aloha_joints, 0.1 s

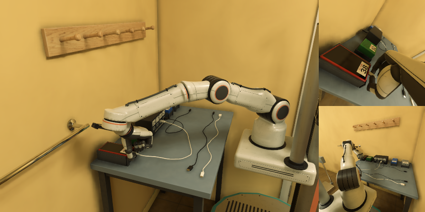R joints -48 61 42 -79 136 84, 579 399 33, 0 -7 -100, 3 -100 7, 0, tips 23 54 153, 26 81 156, 9 62 96, -14 58 86, -30 57 78. Torso joints 417. Base. Camera 70 1157 620, 42 -83 -36, -89 -45 -2
[-0.837, 1.070, 0.734, -1.378, 2.370, 1.472, 0.00, 0.023, 0.054, 0.153, 0.026, 0.081, 0.156, 0.009, 0.062, 0.096, -0.014, 0.058, 0.086, -0.030, 0.057, 0.078, 0.417, 0.000, 0.000, 0.000]

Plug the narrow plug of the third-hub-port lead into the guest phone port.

[-0.831, 1.113, 0.655, -1.432, 2.449, 1.412, 0.00, 0.028, 0.078, 0.140, 0.031, 0.056, 0.140, 0.009, 0.062, 0.093, -0.014, 0.058, 0.083, -0.030, 0.058, 0.076, 0.417, 0.000, 0.000, 0.000]
